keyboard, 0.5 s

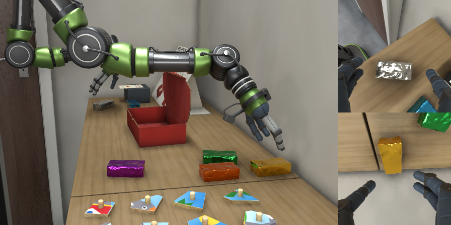R 268 301 854, 48 87 12, -25 0 97, 69, tips 0 -44 145, 12 42 147, -12 42 147. L -297 300 1534, -43 87 24, 49 1 87, 116, tips 0 68 145, 12 -65 147, -12 -66 147. Base. Camera 394, 0 26 97, 100 0 0

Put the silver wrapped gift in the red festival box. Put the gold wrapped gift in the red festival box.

R> f49 s3 L> f49 w3
